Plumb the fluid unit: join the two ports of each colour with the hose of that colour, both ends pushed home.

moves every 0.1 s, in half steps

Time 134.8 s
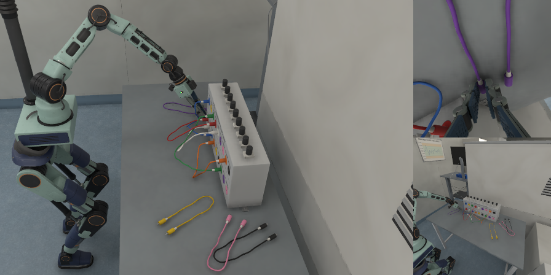C540 R510773624555582485526500597014e396671644

hold
R496470499
R488438490500498502500e472468492
R465420469501496506500
R440428449502496510500
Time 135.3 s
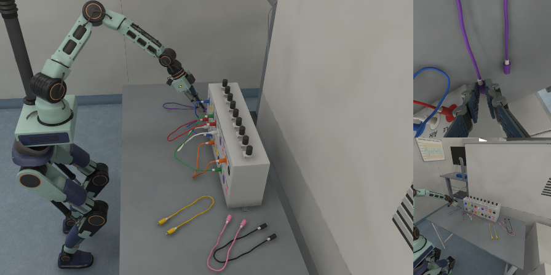C540 R506763621554583486524500597014e391663641

R423442434502494512500
R415456426503494514500
R416462421503494516500
R418462421501494516500
R423458416501494516500
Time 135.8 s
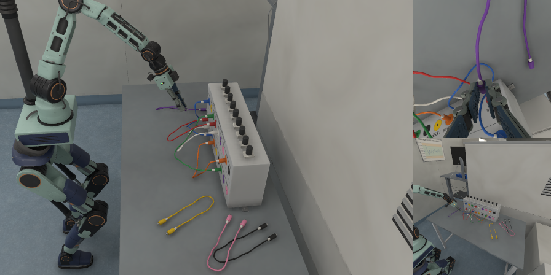C540 R484750601545589492518500598014e377644621

R431456412501494516500e457464433
R439452404501494516500e464470434
R447450403501494516500e470476435
R456446399501494516500e482484442
R466444397501494514500e495492456
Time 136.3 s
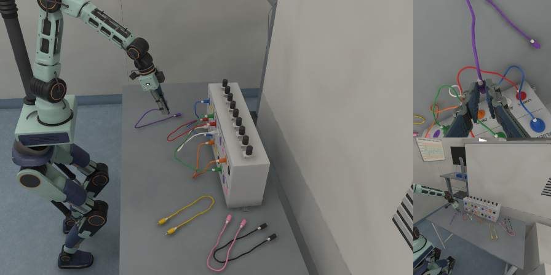C540 R469736576533594497512499599014e368636602

R472444396499494515500
R478442392499494515500
R485446391500494512500
R495454389500492510500
R513472387499492504500
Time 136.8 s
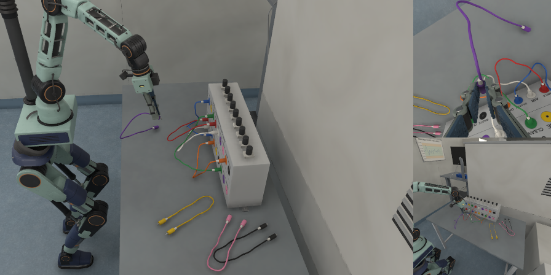C540 R463723550523597499507499600014e377638597

R532492389499492496500
R549512392498492488500
R560524398498492482500e578538455
R569534402498492480500
R573538407497492478500
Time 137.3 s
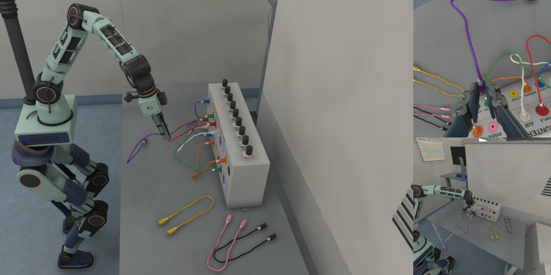C540 R477725519531595502497499600014e400648585

R574544415499494478500
R576554425499492478500
R580570444499492478500
R582578464501492475500
R579584488501494477500e538552466
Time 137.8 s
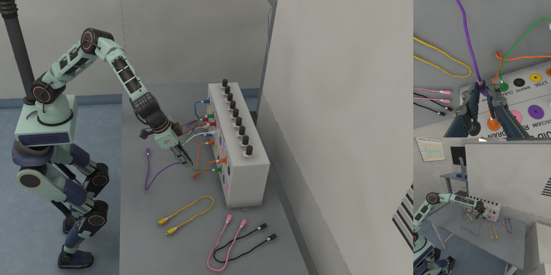C540 R497742502548588507488499599014e413663567

R577586504500494482500
R572576514499496486500
R566556513
R556540513499500496500
R547528511
